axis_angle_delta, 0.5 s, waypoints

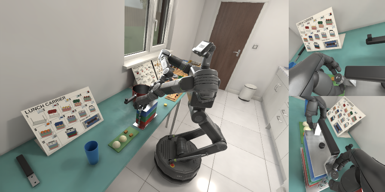R 368 61 194, -3 17 -98, 93 37 4, 30, tips 16 25 124, 24 69 126, 6 70 126, -10 41 66, -21 39 59. L 455 261 192, 6 -17 -98, -99 -12 -3, 30, tips 14 -24 124, 24 -69 125, 7 -69 125, -10 -40 66, -22 -39 60. Base. Camera 363 1037 764, 8 -85 -51, -99 -14 9

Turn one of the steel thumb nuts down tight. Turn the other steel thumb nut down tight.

right position: 0.0 0.0 0.0; rotation: 0.31 0.07 -0.95 0.1; gripper: 3.0; thumb: -0.1 0.2 0.1; index: 0.0 -0.3 0.0; middle: 0.0 -0.2 0.0; ring: 0.0 0.0 0.0; little: 0.1 0.0 -0.1
left position: -0.1 0.2 -0.1; rotation: -0.20 0.10 -0.97 0.2; gripper: 2.9; thumb: 0.1 -0.2 0.0; index: 0.0 0.2 0.0; middle: 0.0 0.2 0.0; ring: 0.0 0.0 0.0; little: 0.0 0.0 0.0
base: 0.0 -0.1 0.0
